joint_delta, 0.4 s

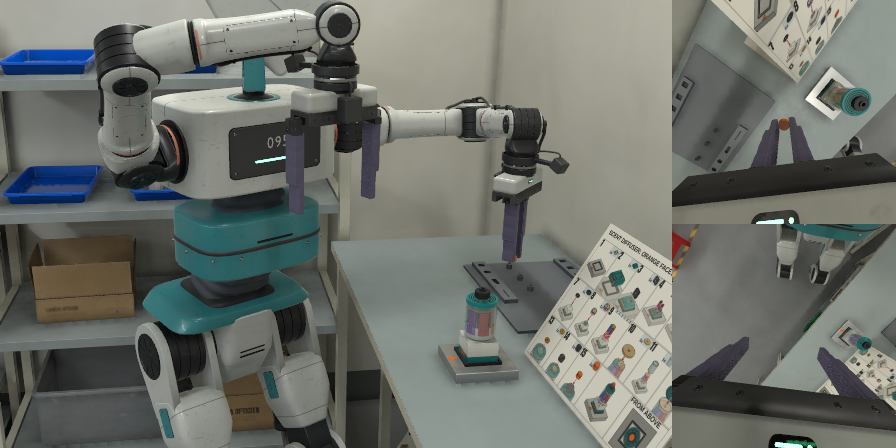R joints 133 22 -104 84 -51 98 -120, 431 -92 1166, 0 0 -100, 0 100 0, 128. L joints 84 74 -74 109 92 -100 -130, 406 382 962, 0 0 -100, 26 -97 0, 19. Torso joints 349. Base. Camera 1350 -830 1514, -74 60 -31, 62 78 1

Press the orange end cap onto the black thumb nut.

R500501500500500500500500 L549315518454520439617490 B500500500
